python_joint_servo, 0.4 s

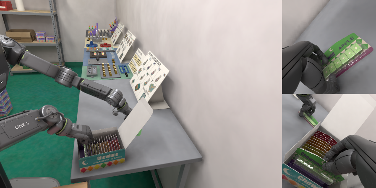R joints 88 50 -110 120 36 -49 80, 499 -113 107, 5 13 -99, 96 28 9, 0, tips 12 36 104, 19 45 105, 5 45 105, -8 36 47, -18 35 43. L joints 56 11 -55 47 26 -53 38, 698 125 -1, 0 0 -100, -100 -4 0, 16, tips 14 -20 91, 14 -59 91, 6 -37 62, -8 -33 55, -18 -32 50. Torso joints 744. Base. Camera 666 -661 643, 8 87 -49, 100 -5 6
right.servo_j([1.540, 0.876, -1.922, 2.102, 0.623, -0.861, 1.388])
right.gripper.move(0.000)
right.move_thumb(0.012, 0.036, 0.104)
right.move_index(0.019, 0.045, 0.105)
right.move_middle(0.005, 0.045, 0.105)
right.move_ring(-0.008, 0.036, 0.047)
right.move_little(-0.018, 0.035, 0.043)
left.servo_j([0.970, 0.198, -0.962, 0.818, 0.459, -0.917, 0.657])
left.gripper.move(0.016)
left.move_thumb(0.014, -0.020, 0.091)
left.move_index(0.014, -0.059, 0.091)
left.move_middle(0.006, -0.037, 0.062)
left.move_ring(-0.008, -0.033, 0.055)
left.move_little(-0.018, -0.032, 0.050)
torso.move(0.744)
base.move(0.000, 0.000, 0.000)

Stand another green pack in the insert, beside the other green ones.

right.servo_j([1.515, 0.856, -1.950, 2.070, 0.576, -0.833, 1.420])
right.move_thumb(0.013, 0.049, 0.099)
right.move_index(0.018, 0.039, 0.103)
right.move_middle(0.005, 0.038, 0.101)
right.move_ring(-0.009, 0.036, 0.047)
right.move_little(-0.018, 0.034, 0.043)
left.servo_j([0.969, 0.196, -0.962, 0.815, 0.460, -0.916, 0.656])
left.gripper.move(0.013)
left.move_thumb(0.014, -0.018, 0.091)
left.move_index(0.015, -0.051, 0.091)
